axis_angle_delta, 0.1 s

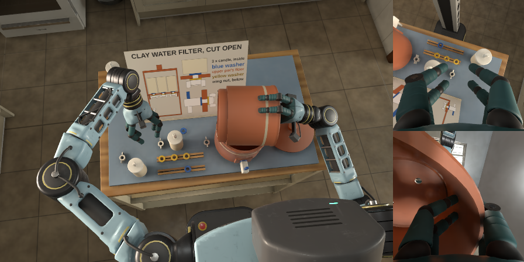R 429 -63 1174, 12 92 37, -10 -36 93, 0, tips 19 -7 128, 19 10 130, -19 9 130, -19 -7 129. L 434 280 1023, -43 -13 -89, -30 95 0, 36, tips 18 26 131, 19 -27 131, -19 -26 131, -19 26 131. Base. Camera 116 150 1941, 32 -3 -95, -11 -99 0

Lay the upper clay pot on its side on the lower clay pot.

right position: -0.1 0.1 -0.3; rotation: 0.96 -0.28 -0.01 1.1; gripper: 0.0; thumb: 0.0 1.8 -1.0; index: 0.0 -3.0 -2.1; middle: 0.0 -2.9 -2.1; ring: 0.0 3.0 -2.0
left position: -0.1 0.0 0.0; rotation: 0.66 -0.74 -0.11 0.1; index: 0.0 0.0 0.0; middle: 0.0 0.0 0.0; ring: 0.0 0.1 0.0
base: 0.0 0.0 0.0
